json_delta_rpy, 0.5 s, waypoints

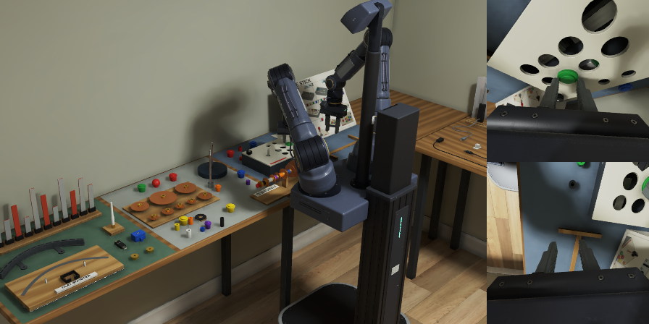R 365 -284 149, 0 1 -100, 97 23 0, 35. L 514 -166 83, 38 -37 -85, 70 71 0, 29. Base. Camera -1454 1953 1372, 66 -61 -44, -68 -73 0

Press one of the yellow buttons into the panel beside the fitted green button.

{"right": {"position": {"x": 17.5, "y": 87.6, "z": 43.0}, "rotation": {"roll": -0.3, "pitch": 0.0, "yaw": 13.1}, "grip": 0.27}, "left": {"position": {"x": 31.1, "y": 50.0, "z": 33.3}, "rotation": {"roll": 0.6, "pitch": 0.5, "yaw": 5.3}}}
